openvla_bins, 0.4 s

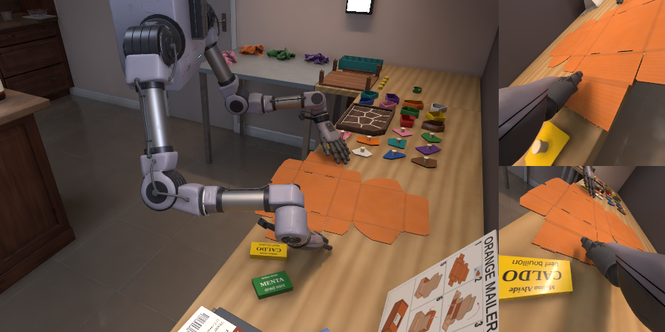R 130 257 1006, -9 85 52, 62 -36 70, 31, tips 56 104 74, 30 143 97, 5 155 100, -20 144 97, -44 120 88. L 306 -44 1508, -7 85 52, -56 -46 69, 29, tips 55 -104 75, 30 -142 99, 5 -155 101, -20 -145 98, -44 -122 85. Base. Camera 1551, 0 -86 -51

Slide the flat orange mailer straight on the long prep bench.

82 120 141 128 128 128 78 128 128 128 128 128 128 128 127 129 128 128 128 128 128 128 109 127 131 129 130 128 77 128 128 128 128 126 125 128 129 129 128 128 128 128 128 128 128 128 128
